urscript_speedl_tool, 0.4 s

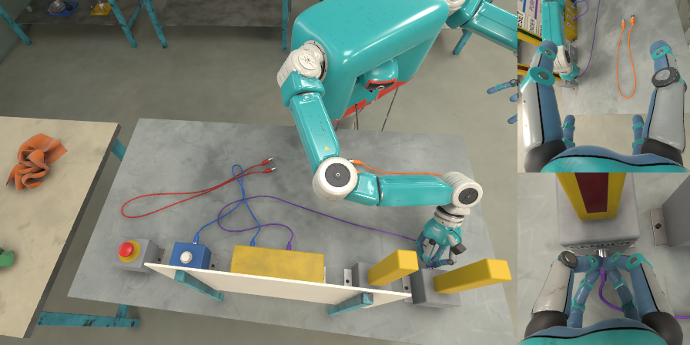R 398 805 159, -13 78 -62, -57 45 69, 10, tips 0 -9 119, 6 0 118, 0 14 121, -16 0 122. L 592 589 479, -75 59 -29, -33 3 94, 126, tips 0 73 123, 73 0 123, 0 -73 123, -73 0 123. Base. Camera 860, -6 87 48, 100 7 0

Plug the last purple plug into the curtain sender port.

speedl(in_tool([0.011, -0.002, -0.106, -0.02, 0.02, 0.03]), a=5) # right
rq_move(180) # right
set_thumb([0.000, -0.019, 0.003]) # right
set_index([0.023, 0.000, 0.004]) # right
set_middle([0.000, 0.027, 0.006]) # right
set_ring([-0.025, 0.000, 0.006]) # right
speedl(in_tool([-0.001, 0.001, 0.000, 0.00, 0.00, 0.00]), a=5) # left
rq_move(0) # left
set_thumb([0.000, 0.000, 0.000]) # left
set_index([0.000, 0.000, 0.000]) # left
set_middle([0.000, 0.000, 0.000]) # left
set_ring([0.000, 0.000, 0.000]) # left
set_base([0.000, 0.000, 0.000])
